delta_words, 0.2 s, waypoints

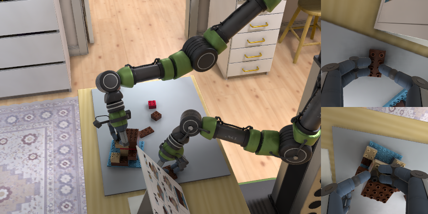R -145 1093 986, -1 100 -1, -45 0 89, 15, tips 0 -16 130, 12 16 131, -12 15 131. L 37 1187 921, 0 100 0, -90 0 -43, 14, tips 0 16 130, 12 -15 131, -12 -15 131. Base. Camera 1200, 0 68 73, 100 0 0

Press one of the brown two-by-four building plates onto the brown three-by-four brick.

R up 5 close 1t500501500i500500500m500499500 L right 0 close 14t500490494i500508496m500508496 B500500500
